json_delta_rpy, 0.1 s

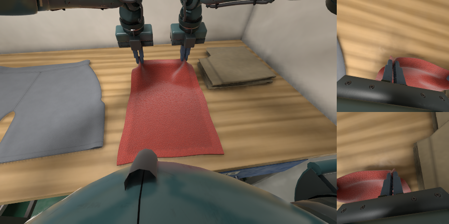R 605 -143 902, 24 -1 -97, -1 -100 1, 4. L 610 29 902, 24 0 -97, -1 -100 0, 5. Base. Head -8 50. Camera 106 -11 1177, 64 -9 -77, -14 -99 0

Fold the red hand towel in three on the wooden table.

{"right": {"position": {"x": -8.5, "y": 0.3, "z": 5.9}, "rotation": {"roll": -0.2, "pitch": -0.8, "yaw": 0.1}, "grip": 0.01}, "left": {"position": {"x": -9.1, "y": 0.5, "z": 6.1}, "rotation": {"roll": 0.1, "pitch": -1.2, "yaw": 0.0}, "grip": 0.06}}
